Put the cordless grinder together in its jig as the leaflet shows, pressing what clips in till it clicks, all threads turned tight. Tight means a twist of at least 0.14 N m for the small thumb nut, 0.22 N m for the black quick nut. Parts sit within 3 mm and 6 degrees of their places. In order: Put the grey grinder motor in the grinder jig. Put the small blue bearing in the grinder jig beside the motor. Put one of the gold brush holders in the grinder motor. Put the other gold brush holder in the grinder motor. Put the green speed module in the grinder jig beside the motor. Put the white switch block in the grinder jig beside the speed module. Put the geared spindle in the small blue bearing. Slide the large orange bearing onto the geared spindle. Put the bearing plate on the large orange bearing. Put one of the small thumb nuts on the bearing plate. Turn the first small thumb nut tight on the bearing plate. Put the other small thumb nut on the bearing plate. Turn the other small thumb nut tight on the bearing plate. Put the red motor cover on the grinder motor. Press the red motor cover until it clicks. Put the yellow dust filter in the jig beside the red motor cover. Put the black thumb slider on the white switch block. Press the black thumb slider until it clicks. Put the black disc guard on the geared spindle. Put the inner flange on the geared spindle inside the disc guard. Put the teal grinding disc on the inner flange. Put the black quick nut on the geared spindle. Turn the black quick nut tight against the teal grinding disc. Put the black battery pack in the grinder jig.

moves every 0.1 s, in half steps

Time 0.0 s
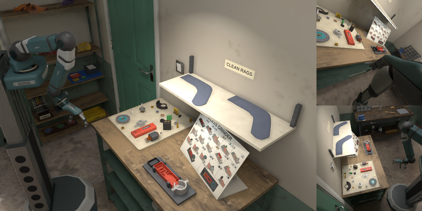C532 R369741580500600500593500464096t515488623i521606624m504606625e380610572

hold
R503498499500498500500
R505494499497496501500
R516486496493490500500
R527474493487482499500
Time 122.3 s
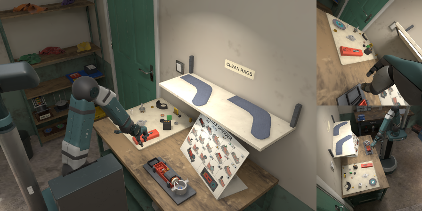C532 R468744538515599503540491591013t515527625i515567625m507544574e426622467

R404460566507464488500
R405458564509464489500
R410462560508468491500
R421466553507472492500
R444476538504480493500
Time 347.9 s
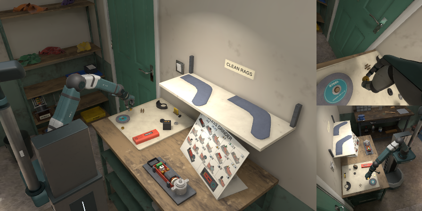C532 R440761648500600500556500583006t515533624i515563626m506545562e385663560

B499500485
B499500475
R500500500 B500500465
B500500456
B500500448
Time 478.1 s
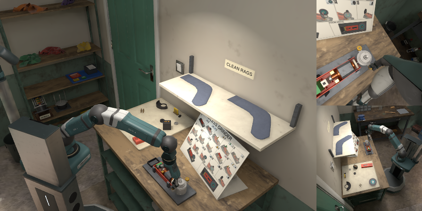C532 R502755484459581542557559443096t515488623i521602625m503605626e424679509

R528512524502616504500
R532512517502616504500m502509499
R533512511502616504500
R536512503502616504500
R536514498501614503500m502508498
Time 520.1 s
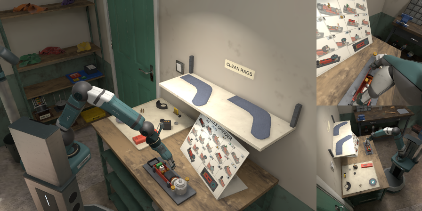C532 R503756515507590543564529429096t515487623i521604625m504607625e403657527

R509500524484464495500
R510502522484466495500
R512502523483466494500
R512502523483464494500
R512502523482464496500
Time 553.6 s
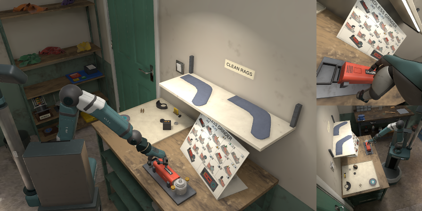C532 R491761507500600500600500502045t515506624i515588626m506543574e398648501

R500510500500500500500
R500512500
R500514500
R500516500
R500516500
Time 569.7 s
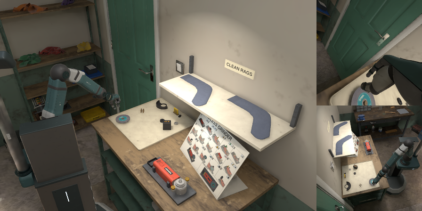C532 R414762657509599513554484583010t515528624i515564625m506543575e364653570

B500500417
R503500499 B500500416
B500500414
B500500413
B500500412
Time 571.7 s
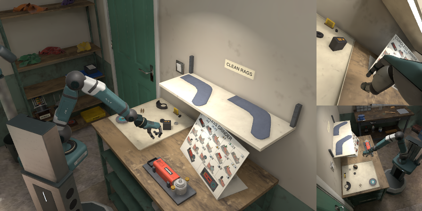C532 R488762569515599503597484518010t515528624i515564625m506543575e390653548

R503500507500498500500
R506500518500496500500
R516502543500492500500
R525502567500488500500
R532504590500484500500
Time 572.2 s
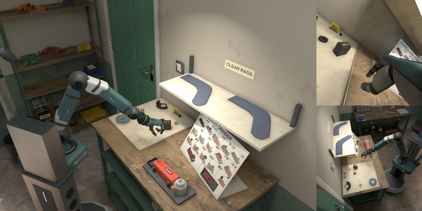C532 R492762579515599503596485524010t515528624i515564625m506543575e393655550

R535504601500484500500
R536504606500484500500
R535504608501484498500
R536504606501484498500
R536504606501486498500
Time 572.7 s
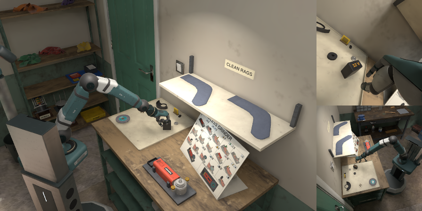C532 R501763605514599506591485538010t515528624i515564625m506543575e402662560

R537502609500486500500
R535504608500486500500
R535504608501486498500
R536504606501488498500
R536504606503490499500
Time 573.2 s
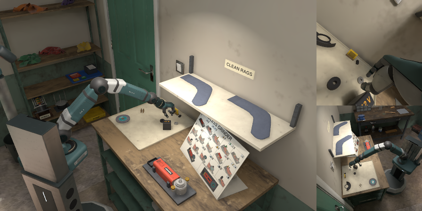C532 R511764632513599507586485548010t515528624i515564625m506543575e412675572

R536504606503490499500
R536504606501490498500
R537502604501490498500
R534502598501490498500
R529504583501492498500
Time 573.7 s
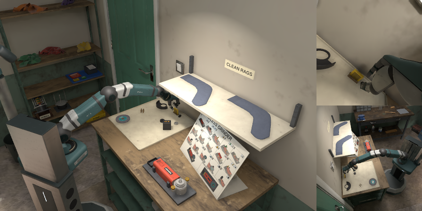C532 R520765658512599508582485556010t515528624i515564625m506543575e420696585

R519502558
R511500532
hold
hold
hold
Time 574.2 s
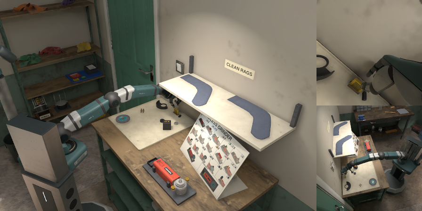C532 R522765664513599509581484556010t515528624i515564625m506543575e423708589

R500500500500500500500
hold
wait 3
R500504500
R500510500
R502522501
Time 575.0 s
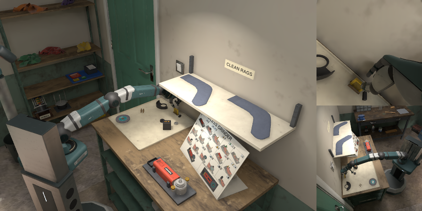C532 R523766664513599509581484556010t515528624i515564625m506543575e423708589

R502532501498498499500
R500534500
R500530500
R500520500
R500512500
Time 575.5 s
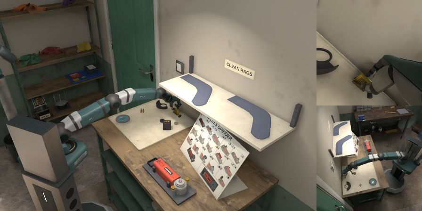C532 R523774664513599508580485557010t515528624i515564625m506543575e424712590

R500504500
hold
Rt500505500i500496500
hold
Rt500505500i501495500
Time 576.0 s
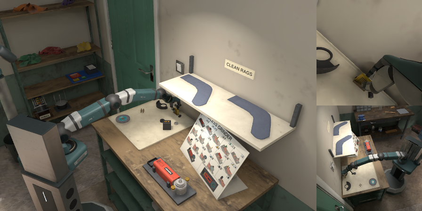C532 R523774664513599509580485557006t515532624i515562625m506543575e424712590

Rt500505500i501495500
Ri501495500
Rt499504500i500495500
Rt499505500i500495500
Rt500503499i500498499
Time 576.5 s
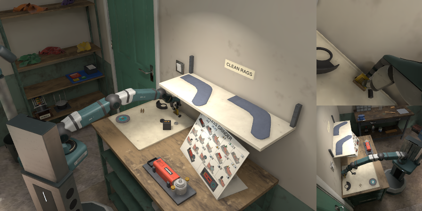C532 R523774664513599509580484557000t515536625i516557626m506543575e424712590

Rt501506497i501494497m500500497
Rt501507497i501492497
Rt501508497m500500497
Rt501508498m500500497
R500498500m500500497
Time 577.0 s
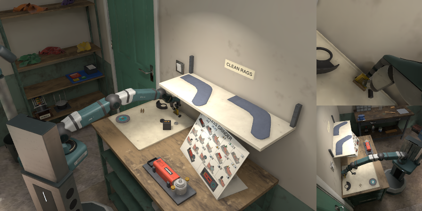C532 R523774664513599509580485557000t515537624i516555625m506544571e424712590

R500492500m500500497
R498482499
R490462494m500500497
R477450484
R452454464
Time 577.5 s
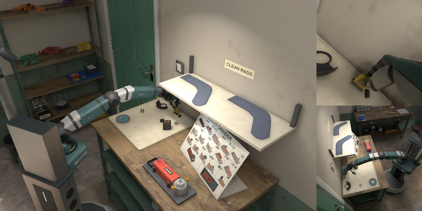C532 R521768662513599509580484557000t515537624i516556626m506544567e422704588

R427472446m500500497
R411486434
R407494430
R405496428m500501498
R405494428499502502500
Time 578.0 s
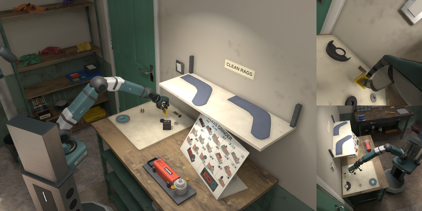C532 R502764649514599509580484557000t515537624i516556626m506544564e408674578

R407494430
R410496429
R414496422499502502500
R423494416499504502500
R435492407499508502500
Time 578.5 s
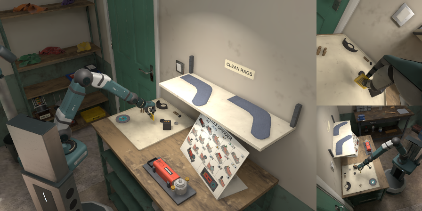C532 R477762628514599509582483555000t515537624i516556626m506545563e392658566

R450492397499512502500
R469492390499516502500
R485490386499520502500
R494490382499522502500
R500490381499524502500
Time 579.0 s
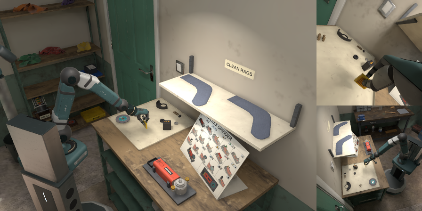C532 R468759601515599507589483543000t515537624i516556626m506545563e380651554

R504490381499526502500
R505490379499526502500
R507490378497526501500
R505490377497528501500
R507488378499528502500
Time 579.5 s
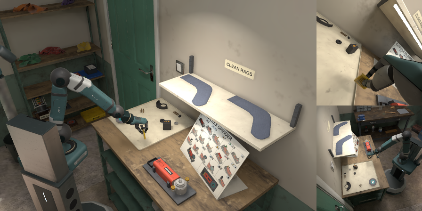C532 R468757572516599504596484522000t515537624i516556626m506545563e372648546

R505488377499530502500
R506488375498530499500
R506490375498530499500
R506490375497530501500
R504488374499530502500
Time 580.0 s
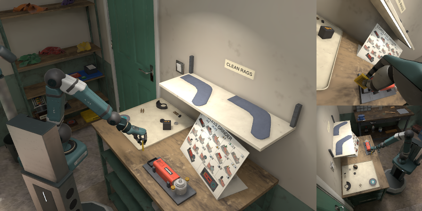C532 R468754543516599500599484497000t515537624i516556626m506545563e367647542

R504488374499530502500
R504488374498530499500
R504490374498530499500
R502488373498530499500
R502488373499528502500
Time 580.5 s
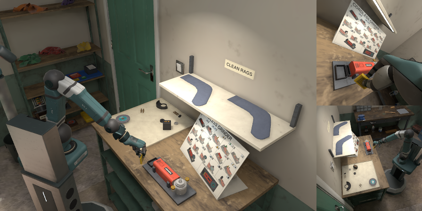C532 R469751513516599496595484472000t515537624i516556626m506545563e368647538

R501488374499526502500
R501490374499526502500
R501488374498526499500
R501488374498524499500
R504488374498522499500
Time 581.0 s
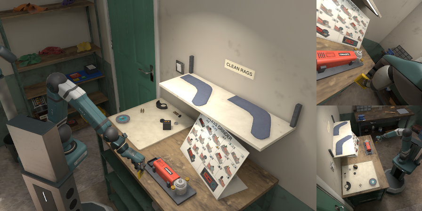C532 R469749484514599493586484452000t515537624i516556626m506545563e373649532

R513488375499520502500
R524488379500518500500
R542488385498514499500
R557488394498510499500
R573488406
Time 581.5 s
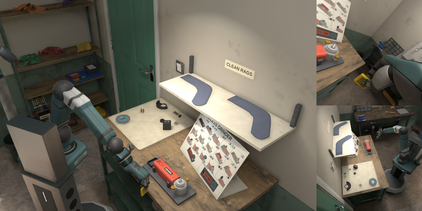C532 R477745456513599491579485440000t515537624i516556626m506545563e384654521

R583490417
R584490427
R577492439
R554494458
R532496475
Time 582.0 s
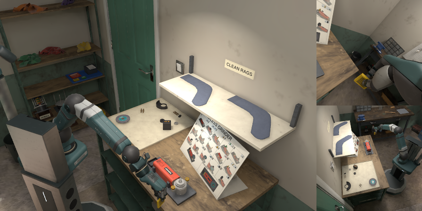C532 R494743440512599491578485439000t515537624i516556626m506545563e398665509

hold
hold
R501500498
hold
hold
B500500504
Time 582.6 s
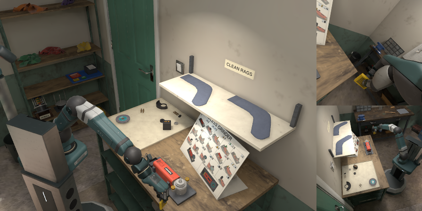C532 R497743438513599490578484440000t515537624i516556626m506545563e399666508

B500500513
B500500524
R501500503 B500500534
R501500503 B500500544
B500500553
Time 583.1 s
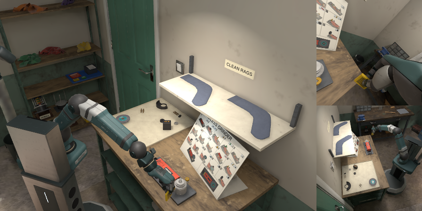C532 R504743452514599492583484447000t515537624i516556626m506545563e401666513

B500500561
R501500503 B500500567
B500500572
B500500577
B500500582
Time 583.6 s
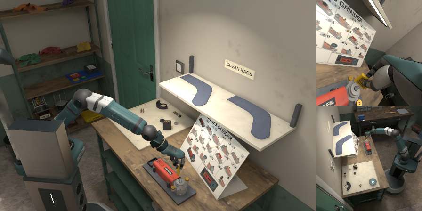C532 R518743491515599495594484468000t515537624i516556626m506545563e403666526

B500500585
B500500587
B500500587
B500500586
Rt501507498i502492497 B500500584
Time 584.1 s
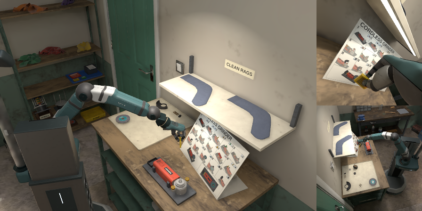C532 R521743544516599500599484498000t515537624i516556626m506545563e401666542

B500500580
B500500575
B500500569
B500500563
B500500556
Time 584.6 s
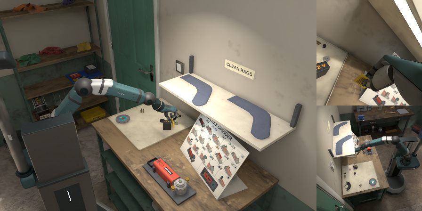C532 R512743588515599504596484524000t515537624i517555625m506545563e396666555

R500500500 B500500547
B500500538
R501500498 B500500528
B500500518
B500500508
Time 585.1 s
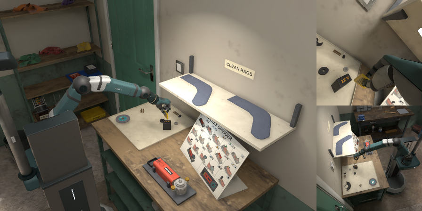C532 R503743607515599506592484536000t515537624i517555625m506545563e392666560

R501498498
hold
hold
hold
hold
B504500500
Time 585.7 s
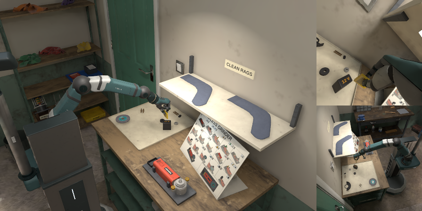C532 R503743608515599506592484536000t515537624i517555625m506545563e392666560

B511500500
B520500500
B530500500
Rt502508498i500493498 B538500501
B546500501
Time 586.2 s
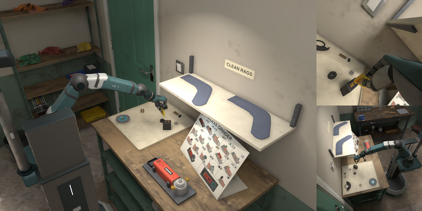C532 R496743617515599506592484536000t515537624i517555625m506545563e386666570

B553500500
B559500500
B564500500
B568500500
B572500500
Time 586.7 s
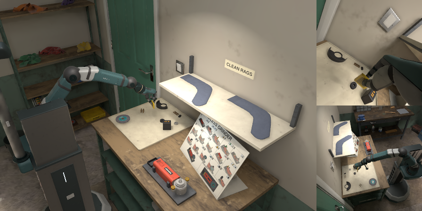C532 R479743642515599506592484536000t516537625i516555626m506545563e368666595

B574500500
B575500500
B575500500
B573500501
B571500501
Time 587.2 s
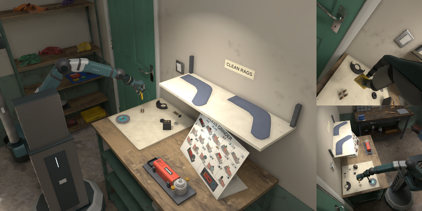C532 R457743674515599506592484536000t516537625i516555626m506545563e347666626

B567500500
B562500500
B557500500
B550500500
B543500500
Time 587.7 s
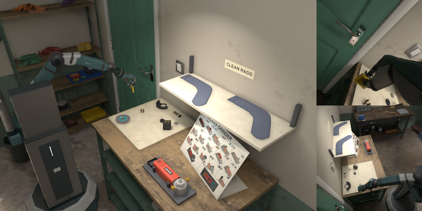C532 R439743699515599506592484536000t516537625i516555626m506545563e329666652

B535500500
B526500500
B517500500
B508500500
B502500494
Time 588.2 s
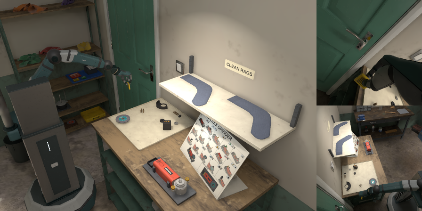C532 R432743709515599506592484536000t516537625i516555626m506545563e322666662

B500500483
B500500467
R501500498 B500500452
B500500440
B500500430
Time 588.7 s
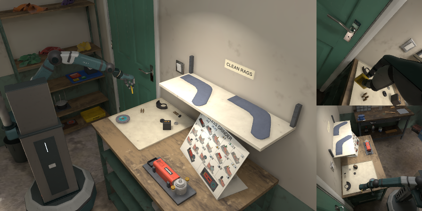C532 R440743693515599504595484526000t516537625i516555626m506545563e326666656

B500500425
R498498499500500500500 B500500422
R499500497 B500500424
Rt500507498i501492497 B500500427
R500500500 B500500434
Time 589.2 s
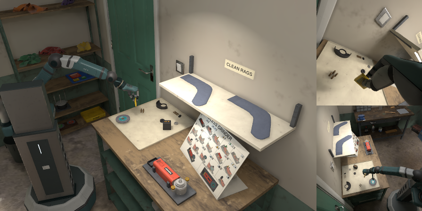C532 R451743644516599500599484498000t516537625i516555626m506545563e331666643

B500500444
B500500457
R499500502 B500500472
R501500503 B500500487
R501500503
